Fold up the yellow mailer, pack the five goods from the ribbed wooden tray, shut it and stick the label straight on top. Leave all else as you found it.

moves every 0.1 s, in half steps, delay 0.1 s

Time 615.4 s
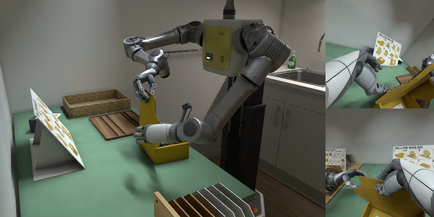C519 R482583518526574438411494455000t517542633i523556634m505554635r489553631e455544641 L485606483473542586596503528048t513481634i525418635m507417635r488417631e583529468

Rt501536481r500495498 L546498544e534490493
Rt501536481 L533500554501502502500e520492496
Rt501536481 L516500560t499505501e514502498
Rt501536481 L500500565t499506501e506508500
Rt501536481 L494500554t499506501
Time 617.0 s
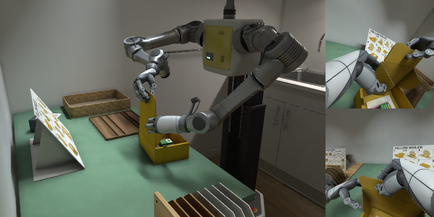C519 R482583518526574438411494455000t517542633i524556634m506554634r488553631e455544641 L492606504470543585595506530041t514480634i525423635m507423635r488423631e596530466

Rt499536481 L491500515500492500500i500504500m500505500r500505500
Rt499536481m500488493 L493500514500494500500i500504500m500505500r500505500
Rt499535481 L491498510500494500500i500504500m500505500r500505500
Rt498535481m498489494 L490498508500492500500i500504500m500505500r500505500
Rt498536481i496481491m497490495 L492500507500492500500i500504500m500505500r500505500
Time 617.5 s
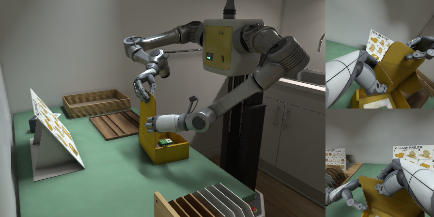C519 R482583518526574438411494455000t517542633i525556634m509554634r489553631e455544641 L489606506465542584593505536036t513482634i525429635m507431635r488431631e598533466

Rt498535481m499488494r500495497 L494500507i500504500m500505500r500506500
Rt498535481m500487492 L494500507i500504500m500502500r500502500
Rt498535481i496481490m497489494 L496500506i500504500m500499500r500500499
Rt498536481m496490494 L498500505i500504500
Rt498535481m498489494 Lt501495500i500501500m500501500r500501500
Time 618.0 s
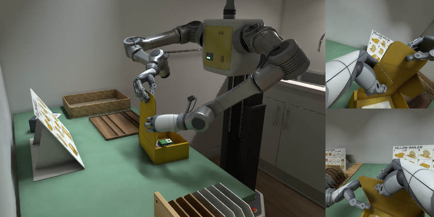C519 R482583518526574438411494455000t517543633i525556635m508555635r488553631e455544641 L488607507462542583592505539031t513483634i525436635m507436635r488436631e598535466

Rt498535481m500487492r501495498 Lt501488499i499502499m499504499r501500500
Rt498535481 Lt501488499i499503499
Rt498535481m498489494 Lt501488498i499506498m500505498r500501500
Rt498535481 Lt500491499i500508498m500506499
Rt498535481 Lt499491499i499508498m500506499
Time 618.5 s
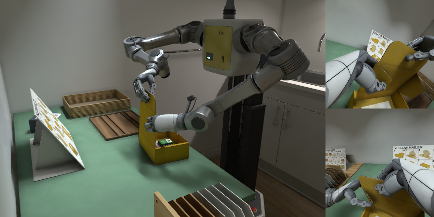C519 R482583518526574438411494455000t517543633i524556634m509554635r489553631e455544641 L487607507462542582592505539020t515474634i524438635m506438635r489436631e598535466

Rt498535481 Lt499491498i499508497m500507498r500501500
Rt498535481 Lt499490498i499510497m500508497r500502499
Rt498535481 Lt499490498i499511497m499508497
Rt498535481 Lt498491498i498511497m499508497
Rt498535481 Lt497492498i498510496m499508497
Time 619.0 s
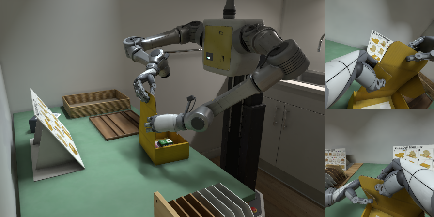C519 R482583518526574438411495455000t517543633i524556634m508554635r489552631e455544641 L487607507462542582592506539008t516466633i525442635m507442635r489439630e598535466

Rt498535481 Lt497493498i498510496
Rt498535481 Lt497492497i498511495m500508496
Rt498535481m497488493 Lt496491497m500509496
Rt498535481 Lt496490497i498512495
Rt498535481 Lt496489496m499509495r500501500
Rt498535481 Lt496488495i497512494
Rt498535481 Lt496487495i496513494
Rt498535481 Lt495486495m500510495r500501500
